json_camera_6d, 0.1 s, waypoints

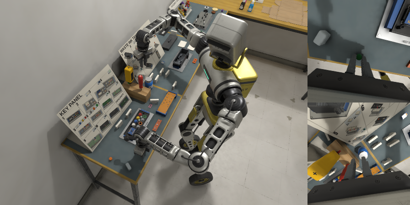R -67 -243 1348, -2 62 79, 77 -49 40, 18. L -58 279 1167, -2 62 79, 44 -70 56, 15. Base. Camera 1960, 2 -62 -78
{"right": {"position": [-0.067, -0.243, 1.348], "rotation": [-0.634, -0.616, 0.467, 0.773, -0.490, 0.403], "gripper": 0.018}, "left": {"position": [-0.058, 0.279, 1.167], "rotation": [-0.897, -0.359, 0.257, 0.441, -0.700, 0.563], "gripper": 0.015}, "base": [0.000, 0.000, 0.000]}

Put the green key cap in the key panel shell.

{"right": {"position": [-0.067, -0.242, 1.348], "rotation": [-0.646, -0.606, 0.465, 0.763, -0.499, 0.411], "gripper": 0.018}, "left": {"position": [-0.059, 0.279, 1.167], "rotation": [-0.898, -0.354, 0.263, 0.440, -0.702, 0.560], "gripper": 0.009}, "base": [-0.001, 0.000, 0.000]}
